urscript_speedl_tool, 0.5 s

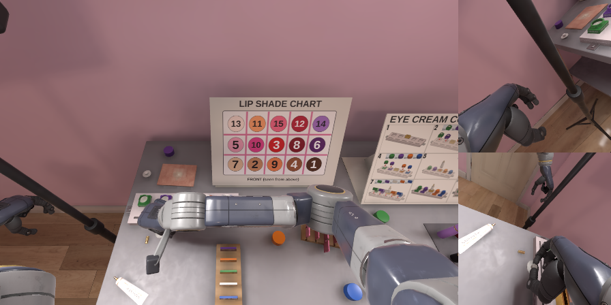R -187 598 179, 0 100 -1, -93 0 36, 1, tips 18 34 106, 19 57 108, 7 45 64, -10 41 58, -22 41 52. L -556 619 218, 0 100 0, -20 0 -98, 45, tips 15 -17 124, 24 -77 126, 6 -77 125, -10 -41 66, -21 -39 59. Base. Head 0 53. Camera 662, 0 80 61, 100 0 0

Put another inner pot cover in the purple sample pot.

speedl(in_tool([-0.162, 0.091, 0.002, 0.00, 0.00, 0.00]), a=5) # right
rq_move(255) # right
set_thumb([0.000, 0.000, 0.000]) # right
set_index([0.000, 0.000, 0.000]) # right
set_middle([0.000, 0.000, 0.000]) # right
set_ring([0.000, 0.000, 0.000]) # right
set_little([0.000, 0.000, 0.000]) # right
speedl(in_tool([0.000, 0.000, 0.000, 0.00, 0.00, 0.00]), a=5) # left
rq_move(134) # left
set_thumb([0.000, 0.000, 0.000]) # left
set_index([0.000, 0.000, 0.000]) # left
set_middle([0.000, 0.000, 0.000]) # left
set_ring([0.000, 0.000, 0.000]) # left
set_little([0.000, 0.000, 0.000]) # left
set_base([0.000, 0.000, 0.000])
set_head([0.00, 0.00])
